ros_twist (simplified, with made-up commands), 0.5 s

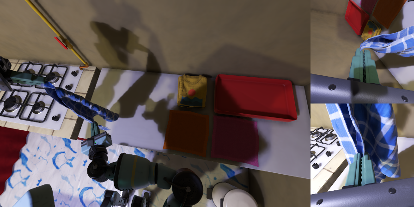R 536 41 291, 80 53 -29, 55 -83 0, 2. L 606 89 563, 19 -80 -57, -14 56 -82, 2. Base. Camera 455 -320 898, 33 16 -93, 16 -98 -11

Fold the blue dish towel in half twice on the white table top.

right_twist: {linear: {x: 0.005, y: -0.110, z: 0.027}, angular: {x: -0.33, y: 0.02, z: 0.14}}
right_gripper: {position: 0.003}
left_twist: {linear: {x: -0.005, y: 0.009, z: -0.022}, angular: {x: 0.04, y: 0.00, z: 0.00}}
left_gripper: {position: 0.003}
cmd_vel: {linear: {x: 0.000, y: 0.000}, angular: {z: 0.000}}
